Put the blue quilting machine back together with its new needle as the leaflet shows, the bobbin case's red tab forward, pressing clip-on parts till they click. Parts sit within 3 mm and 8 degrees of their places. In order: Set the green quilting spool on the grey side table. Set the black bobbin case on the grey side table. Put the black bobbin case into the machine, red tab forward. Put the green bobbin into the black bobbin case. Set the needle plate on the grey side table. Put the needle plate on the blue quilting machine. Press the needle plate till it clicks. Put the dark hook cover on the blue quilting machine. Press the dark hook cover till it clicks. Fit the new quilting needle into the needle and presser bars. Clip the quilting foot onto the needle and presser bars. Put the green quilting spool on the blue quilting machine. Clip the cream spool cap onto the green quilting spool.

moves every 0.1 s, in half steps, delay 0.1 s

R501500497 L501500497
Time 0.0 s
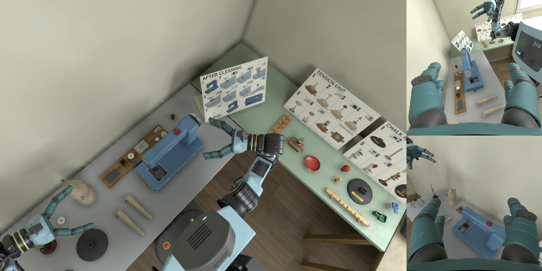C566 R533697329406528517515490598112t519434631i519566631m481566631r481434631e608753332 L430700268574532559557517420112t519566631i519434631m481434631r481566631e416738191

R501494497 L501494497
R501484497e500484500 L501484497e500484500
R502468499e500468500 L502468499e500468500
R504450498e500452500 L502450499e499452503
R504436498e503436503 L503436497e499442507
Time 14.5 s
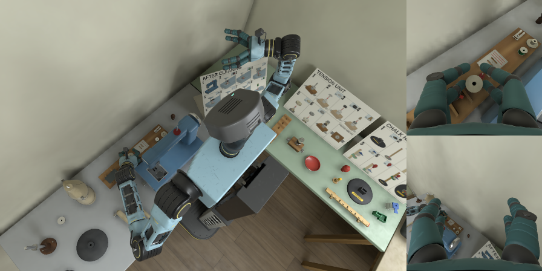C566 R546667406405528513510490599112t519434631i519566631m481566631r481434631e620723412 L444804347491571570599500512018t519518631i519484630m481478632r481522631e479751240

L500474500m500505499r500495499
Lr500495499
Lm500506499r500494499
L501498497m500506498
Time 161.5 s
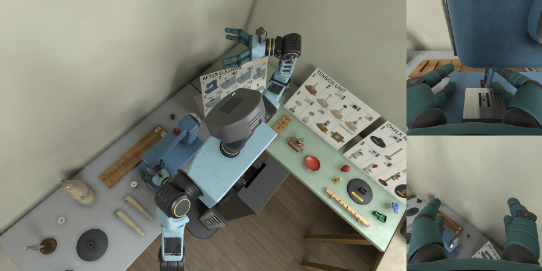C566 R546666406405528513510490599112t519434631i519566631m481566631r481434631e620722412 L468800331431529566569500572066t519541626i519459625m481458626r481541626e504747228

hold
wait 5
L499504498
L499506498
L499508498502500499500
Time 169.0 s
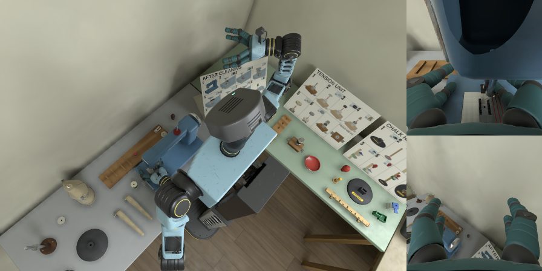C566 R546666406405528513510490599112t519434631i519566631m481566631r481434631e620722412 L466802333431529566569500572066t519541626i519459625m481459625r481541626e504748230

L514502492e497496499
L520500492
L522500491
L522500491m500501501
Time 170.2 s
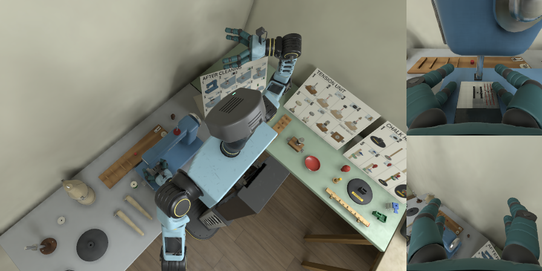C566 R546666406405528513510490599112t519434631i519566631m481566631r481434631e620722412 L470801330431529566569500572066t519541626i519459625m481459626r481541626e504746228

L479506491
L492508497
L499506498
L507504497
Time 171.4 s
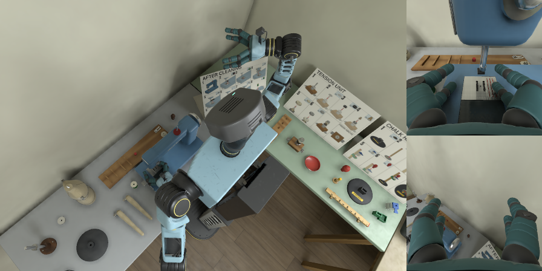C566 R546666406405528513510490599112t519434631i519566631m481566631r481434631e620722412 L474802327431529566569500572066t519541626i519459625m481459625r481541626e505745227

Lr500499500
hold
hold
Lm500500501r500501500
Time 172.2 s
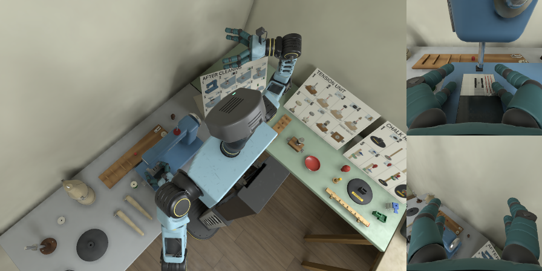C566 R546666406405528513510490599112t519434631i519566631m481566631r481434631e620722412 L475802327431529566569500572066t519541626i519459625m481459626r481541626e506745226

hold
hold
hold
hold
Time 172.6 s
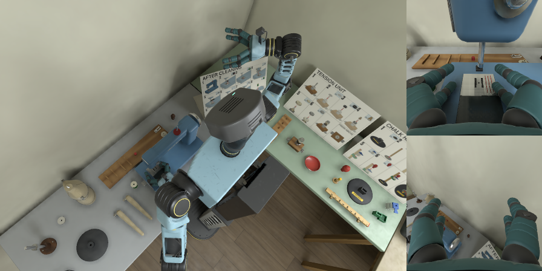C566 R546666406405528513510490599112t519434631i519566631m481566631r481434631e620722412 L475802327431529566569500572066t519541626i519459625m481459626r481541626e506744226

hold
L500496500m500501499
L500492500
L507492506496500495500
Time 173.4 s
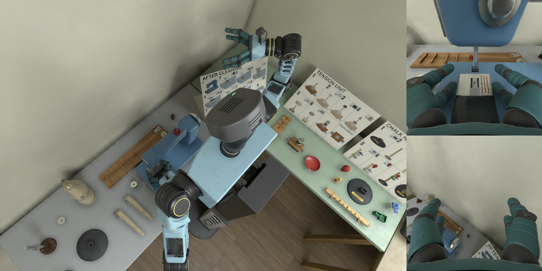C566 R546666406405528513510490599112t519434631i519566631m481566631r481434631e620722412 L477801328432533565569500572066t519541626i519459625m481459625r481541626e508744226

L500504500
hold
L499502498
L496502495500506500500r500499500
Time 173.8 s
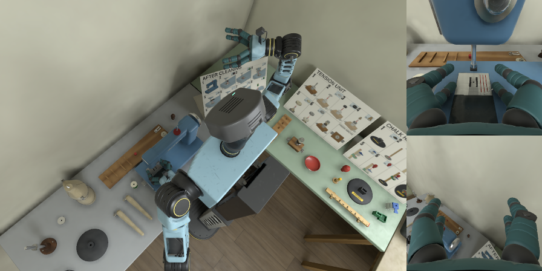C566 R546666406405528513510490599112t519434631i519566631m481566631r481434631e620722412 L477801328432534565569500572066t519541626i519459625m481459625r481541626e508745227

L493502494500512500500
L490502491500518500500
L489500489500520500500
L488500487500522500500
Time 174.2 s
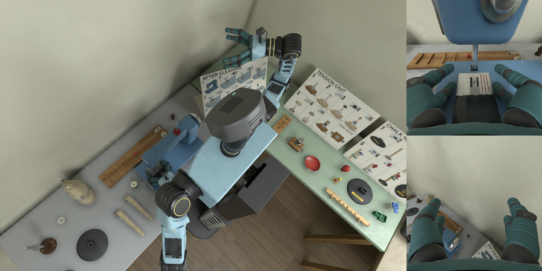C566 R546666406405528513510490599112t519434631i519566631m481566631r481434631e620722412 L476801328437534570574499567066t519541626i519459625m481459625r481542626e504743224

L489502489500522500500
L487502490500522500500
L488500492498520501500
L488500492498520501500
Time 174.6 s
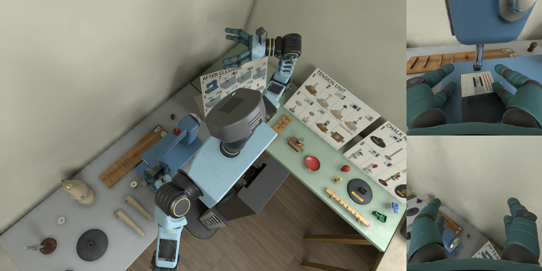C566 R546666406405528513510490599112t519434631i519566631m481566631r481434631e620722412 L475802326446534577582499558066t519541626i519459625m481459625r481542626e496739222

L488500492500520500500r500498500
L488500492500522500500
L488500492500520500500
L491496493500516500500
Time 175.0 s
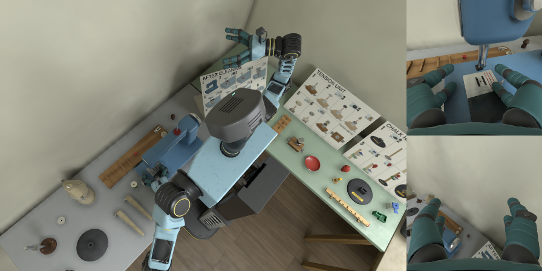C566 R546666406405528513510490599112t519434631i519566631m481566631r481434631e620722412 L473801326454534582587499549066t519541626i519459625m481459625r481541626e491737221

L497490497
L509484501r500501500
L519482503
L518486501
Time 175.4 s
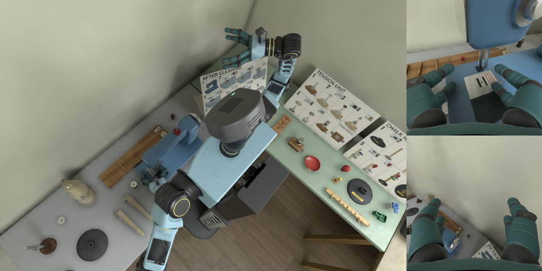C566 R546666406405528513510490599112t519434631i519566631m481566631r481434631e620722412 L474800325459535584590499544066t519541626i519459625m481459625r481540626e487734219

hold
hold
hold
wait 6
L500502506497486499500
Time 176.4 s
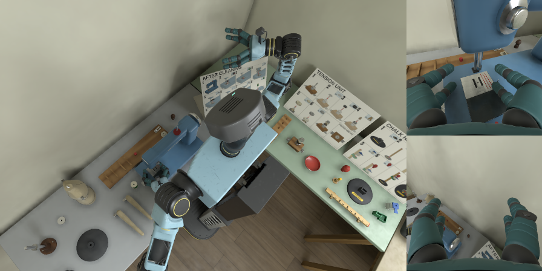C566 R546666406405528513510490599112t519434631i519566631m481566631r481434631e620722412 L475799326458534584590499544066t519541626i519459625m481459625r481541626e487734219

L501502513493474499500e554530510
L501504519491462495500
L501504519489460494500
L501506519490458491500
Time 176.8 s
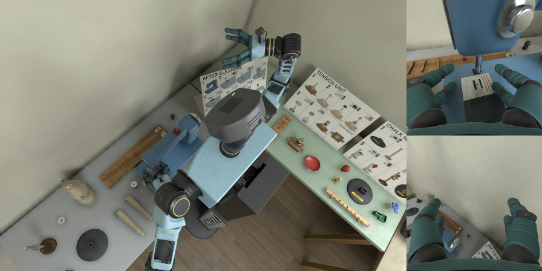C566 R546666405405528513510490599112t519434631i519566631m481566631r481434631e620722412 L475799327448537577583500556066t519541626i519459625m481459625r481541626e494737220

L500506517490460491500
L501508513493472494500
L500512506497484497500
L500512500
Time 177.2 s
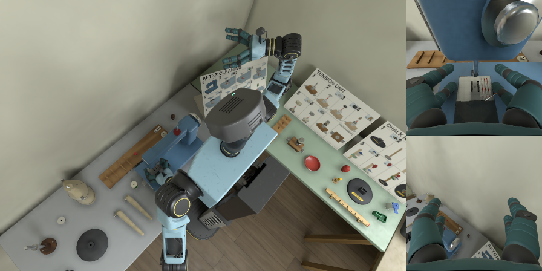C566 R546666406405528513510490599112t519434631i519566631m481566631r481434631e620722412 L475800330436543563570500571066t519541626i519459625m481459625r481541626e506744226

L499510498
L503506497499500498500
L507502497
L511502495497500497500
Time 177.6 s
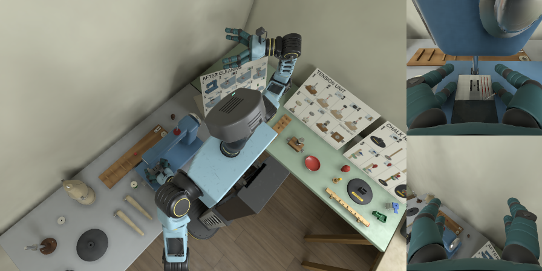C566 R546666406405528513510490599112t519434631i519566631m481566631r481434631e620722412 L475802330435544562569500572066t519541626i519459625m481459625r481541626e508745227

L513502495
L513502495496500495500
L513502495493500494500
L513502495493500492500
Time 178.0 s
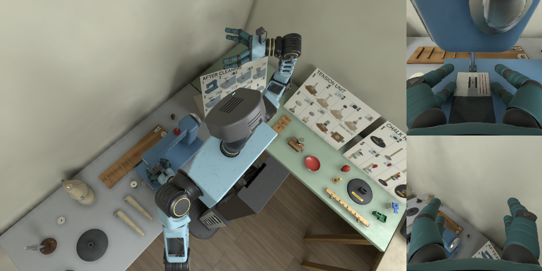C566 R546666406405528513510490599112t519434631i519566631m481566631r481434631e620722412 L477802329436546561569500573066t519541626i519459625m481459625r481541626e509744226

L513502495493500492500
L513502495492500490500
L513502495492502490500r500501500
L513502495492502490500
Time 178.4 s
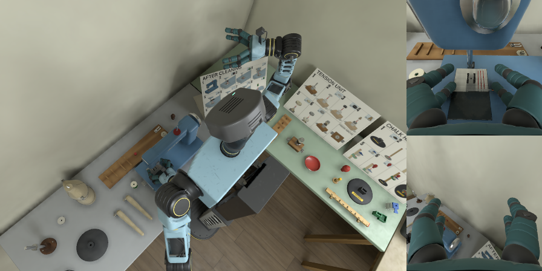C566 R546666406405528513510490599112t519434631i519566631m481566631r481434631e620722412 L479802329437551559569500573066t519541626i519459625m481459625r481541626e510744226

L513502495492502490500m500501501
L511502495492500490500
L513504495490500491500
L513504495492500490500
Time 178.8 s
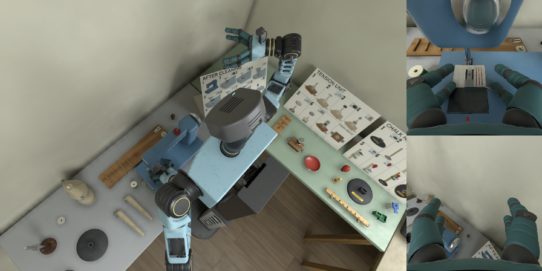C566 R546666406405528513510490599112t519434631i519566631m481566631r481434631e620722412 L481802329441557557569500572066t519541626i519459625m481457626r481541626e510744226

L514504492492500490500
L516504491492500490500m500504499
L516504491492500490500
L514504492m500505499
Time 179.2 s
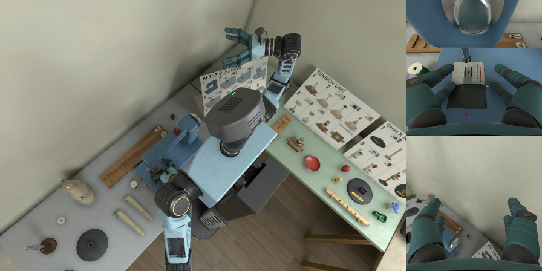C566 R546666406405528513510490599112t519434631i519566631m481566631r481434631e620722412 L482802328443562554569500572066t519541626i519459625m481457626r481541625e510743226

hold
Lm500503500
hold
Lr500502500
Lr500502501
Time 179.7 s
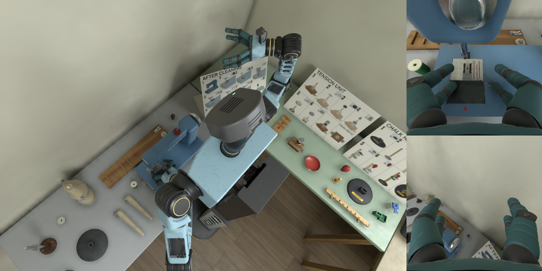C566 R546666406405528513510490599112t519434631i519566631m481566631r481434631e620722412 L483802327444564553569500572066t519541626i519459625m481459625r481541625e511743226

hold
Lm500502500
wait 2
Lr500502500
Lm500501500
L501500497
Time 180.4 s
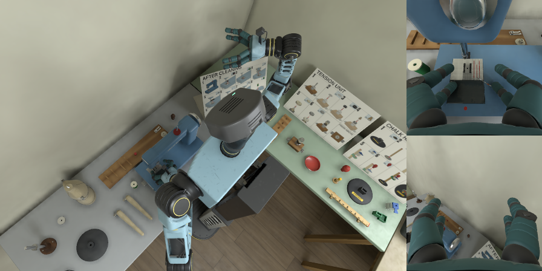C566 R546666406405528513510490599112t519434631i519566631m481566631r481434631e620722412 L483802327445564553569500572066t519541626i519459625m481460625r481541626e510743225

L501494497
L490490497504500505500
L471490499512498514500m500500501
L461496499518500518500m500499500r500499500
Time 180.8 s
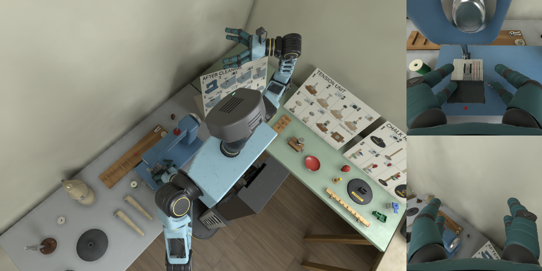C566 R546666406405528513510490599112t519434631i519566631m481566631r481434631e620722412 L482801327443562554569500572066t519541626i519459625m481460626r481542626e510743225

L470504499515500516500
L482508499
L496510500
L499508498500500500500
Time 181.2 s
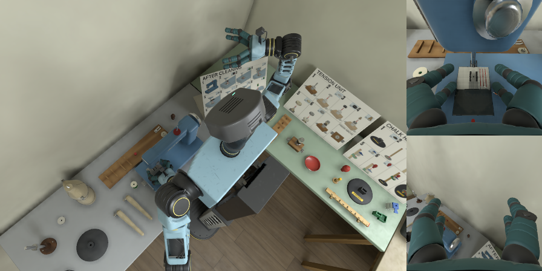C566 R546666406405528513510490599112t519434631i519566631m481566631r481434631e620722412 L478801327439554558569500572066t519541626i519459625m481459626r481542626e509743225

L501504493
L502502488497500497500
L503502486497500497500
L503502486497500497500
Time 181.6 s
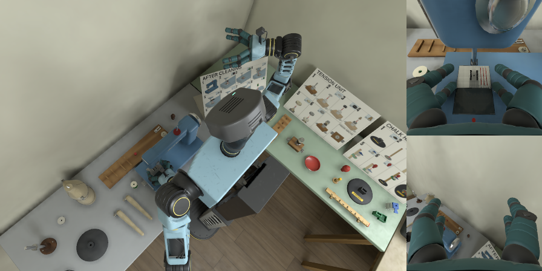C566 R546666406405528513510490599112t519434631i519566631m481566631r481434631e620722412 L479802327439555558569500572066t519541626i519459625m481459626r481541626e509742224

L502502484497500497500m500499500
L502502484497500497500
L502502484497500497500
L502502484497500497500
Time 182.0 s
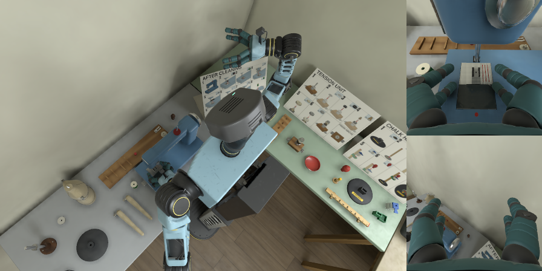C566 R546666406405528513510490599112t519434631i519566631m481566631r481434631e620722412 L479802324441557557569500572066t519541626i519459625m481459625r481542626e509741223

L502502484496500495500
L502502484r500499499
L502502484497500497500
L502502484497500497500
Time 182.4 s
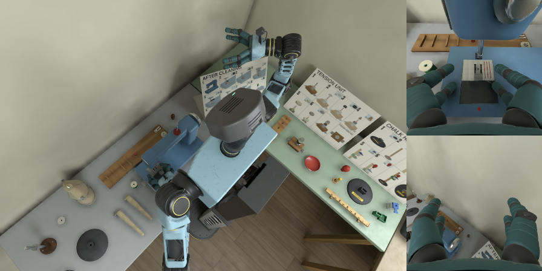C566 R546666406405528513510490599112t519434631i519566631m481566631r481434631e620722412 L480802322442559556569500572066t519541626i519459625m481459625r481541625e508739221

L502502484496500495500
L501502487
hold
Lr500500501
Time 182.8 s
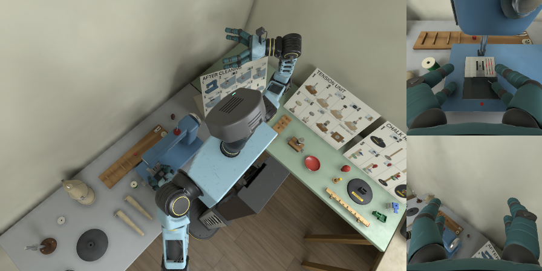C566 R546666406405528513510490599112t519434631i519566631m481566631r481434631e620722412 L480802320443561555569500572066t519541626i519459625m481459625r481541625e507738220

L500502496
Lm500498501
hold
Lr500501500
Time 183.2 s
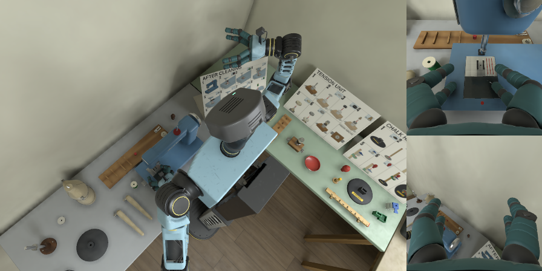C566 R546666406405528513510490599112t519434631i519566631m481566631r481434631e620722412 L480802320443561555569500572066t519541626i519459625m481459626r481541626e507738220

hold
hold
hold
Lm500498500
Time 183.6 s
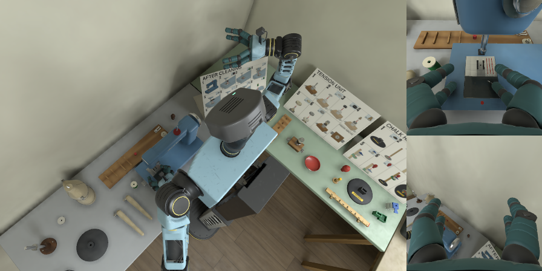C566 R546666406405528513510490599112t519434631i519566631m481566631r481434631e620722412 L480802320443561555569500572066t519541626i519459625m481459626r481541626e507738220

hold
L499502498
L499496498
L498490501501500502500
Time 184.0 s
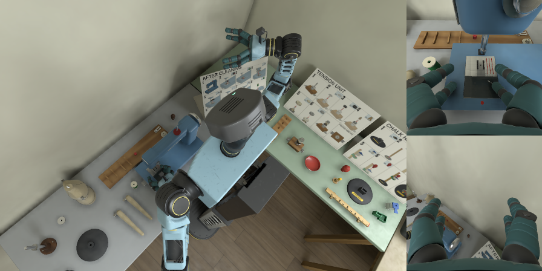C566 R546666406405528513510490599112t519434631i519566631m481566631r481434631e620722412 L480802320443561555569500572066t519541626i519459625m481459626r481541626e507738220

L495490509512500513500
L494494517519500520500m500501500
L498502516518500518500
L500506511
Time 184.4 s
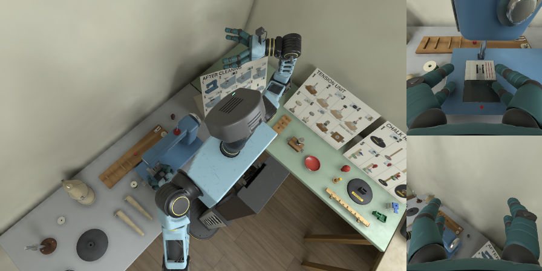C566 R546666406405528513510490599112t519434631i519566631m481566631r481434631e620722412 L479801322438553558569500573066t519541626i519459625m481458626r481541626e509739221

L499508503
L499508498
L500506494
L502502488
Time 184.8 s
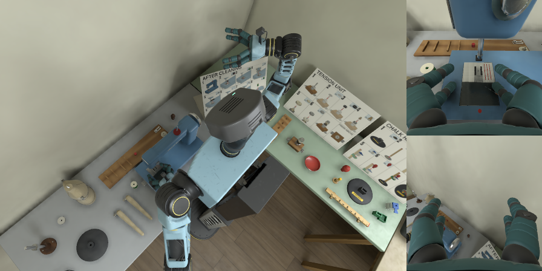C566 R546666406405528513510490599112t519434631i519566631m481566631r481434631e620722412 L479802323437550560569500572066t519541626i519459625m481459626r481541626e509739222

L504502483
L503502481
L502502480
L502500480m500500499r500499500
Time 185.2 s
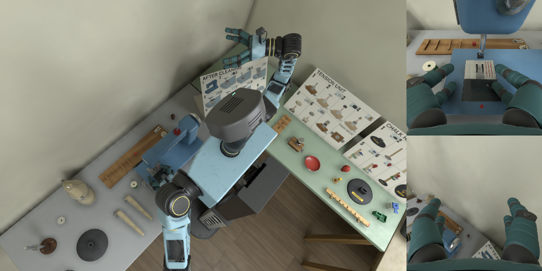C566 R546666406405528513510490599112t519434631i519566631m481566631r481434631e620722412 L480802320437550560569500572066t519541626i519459625m481459626r481542626e509738220

L502500480
L503500481
L503502481
L504502483501500502500
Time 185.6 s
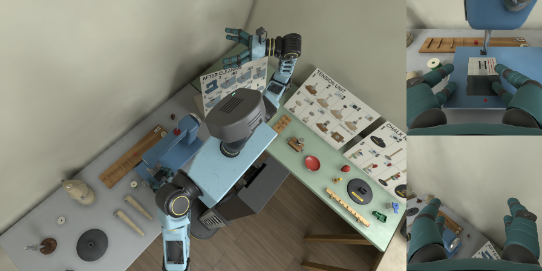C566 R546666406405528513510490599112t519434631i519566631m481566631r481434631e620722412 L481802317437550560569500572066t519541626i519459625m481459625r481541626e508736219

L503500481
L504500483
L503494486
L502488495e485494495
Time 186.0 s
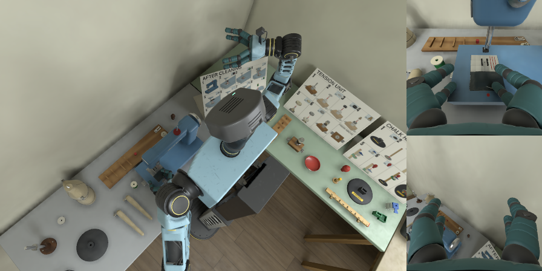C566 R546666406405528513510490599112t519434631i519566631m481566631r481434631e620722412 L481802315437550560569500572066t519541626i519459625m481459625r481541626e507734217

L509482505e482502499
L513484516e489510505
L512488514
hold
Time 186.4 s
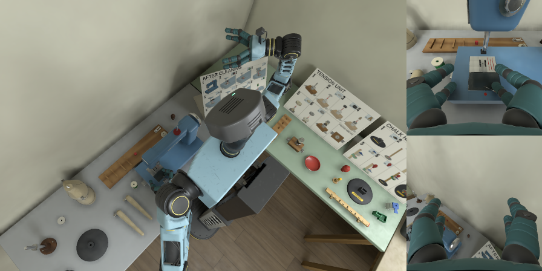C566 R546666406405528513510490599112t519434631i519566631m481566631r481434631e620722412 L483799316437550560569500572066t519541626i519459625m481459625r481541626e505735218

L503498503
hold
hold
hold
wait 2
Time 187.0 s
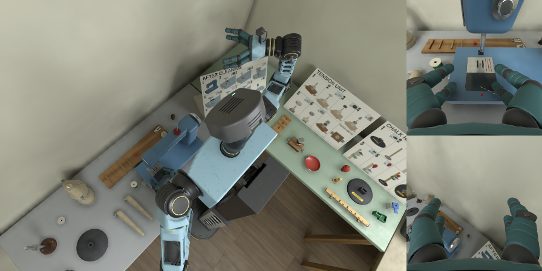C566 R546666406405528513510490599112t519434631i519566631m481566631r481434631e620722412 L483799317437550560569500572066t519541626i519459625m481459625r481541626e506735218

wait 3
L502504506503490503500t500489489i500514486m500514486r500486486
L503508514507480506500t500486486
L506510521510472509500t500487487i500512487m500512487r500488487
L508510525511470511500t500492492i500508492m500508492r500493492
L511510526510470513500t500492496i500508496m500508496r500493496
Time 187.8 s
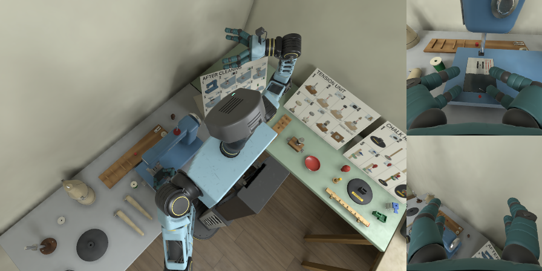C566 R546666405405528513510490599112t519434631i519566631m481566631r481434631e620722412 L484800319430545555561500579038t519527612i519473612m481473612r481527613e513740223

L510510524510470513500t500491498i500509498m500509498r500492498
L507508517t500491499i500509499m500509499r500491499
L504504509504488505500i500506499m500506499
Lt500495499i500506499m500505499r500494499
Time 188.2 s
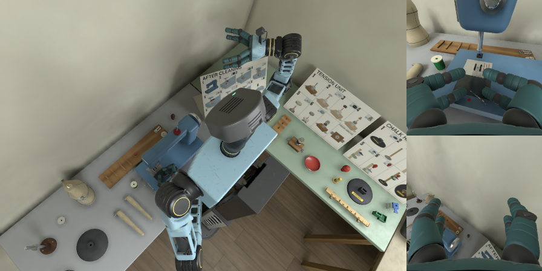C566 R546666406405528513510490599112t519434631i519566631m481566631r481434631e620722412 L485801322420538546550500587021t519518609i519481610m481481609r481520610e519745229

Lt500495500i500505500m500505500r500494500
Lt500498499i500503498m500503499r500497498
Lt500494496i500510493m500510494r500490493
Lt500498499i500504498m500503498r500496498
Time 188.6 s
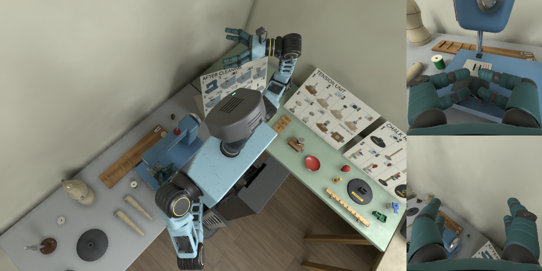C566 R546666406405528513510490599112t519434631i519566631m481566631r481434631e620722412 L485801322419537545548499588010t519513609i519487609m481487609r481513609e520746231

Lt500494497i500509495m500508495r500491495
Lt500502503i500497504m500497504r500503504
hold
Lm500496504
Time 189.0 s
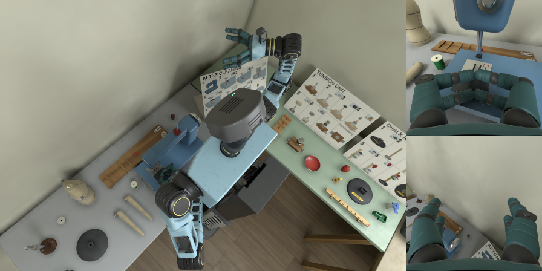C566 R546666406405528513510490599112t519434631i519566631m481566631r481434631e620722412 L485801322419537545548499588000t519508607i519494605m481492605r481507605e520746231

hold
hold
L497500497500484500500
L497502497500472500500
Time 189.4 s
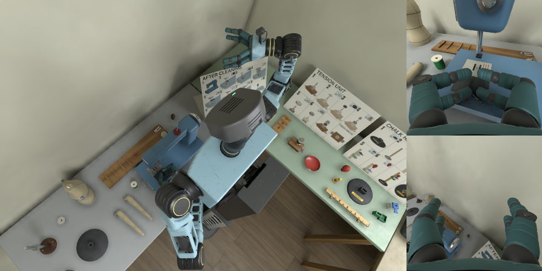C566 R546666406405528513510490599112t519434631i519566631m481566631r481434631e620722412 L485801322418537544547499588007t519512609i519489609m481489609r481511609e521746231

L497506497500472500500
L499510498
L499510498
L498510496
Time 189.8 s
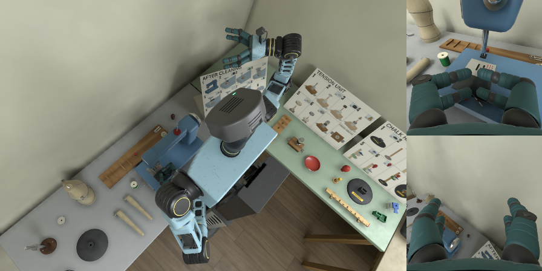C566 R546666406405528513510490599112t519434631i519566631m481566631r481434631e620722412 L485802322413537533536500593007t519512609i519489609m481489609r481511609e525747236

L500506494
L501504491
L504502490
L504502488
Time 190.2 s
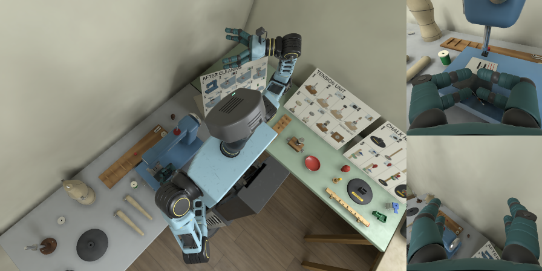C566 R546666406405528513510490599112t519434631i519566631m481566631r481434631e620722412 L485803321413537533536499593007t519512609i519489609m481489609r481512609e525747235

L504502488
L504502488r500500499
Lr500499499
L501502493
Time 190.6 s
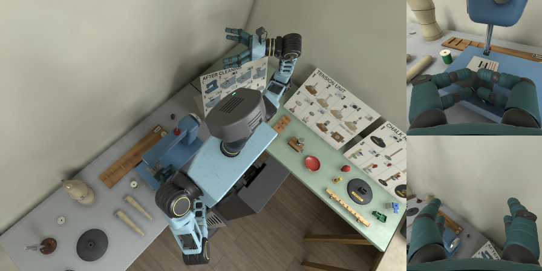C566 R546666406405528513510490599112t519434631i519566631m481566631r481434631e620722412 L485803320413537533535499593007t519512609i519489609m481489609r481513610e525747234

hold
hold
Lr500498498
hold
